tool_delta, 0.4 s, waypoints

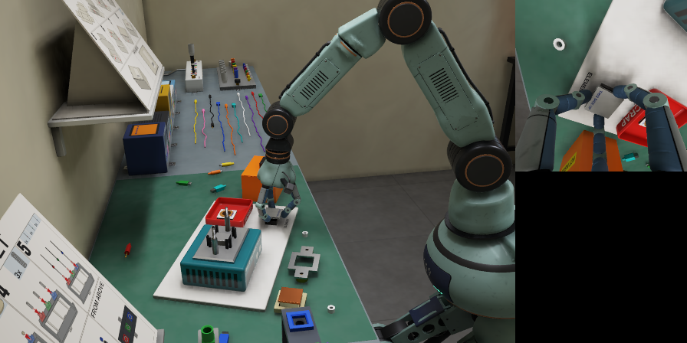R 18 632 1114, -7 100 2, -97 -8 23, 39, tips 0 -24 144, 28 12 145, -27 11 145. Base. Camera 1469, -2 42 91, 100 4 0

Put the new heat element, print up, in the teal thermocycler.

R595537396500501499485t500506498i480495493m519495493 B500500500
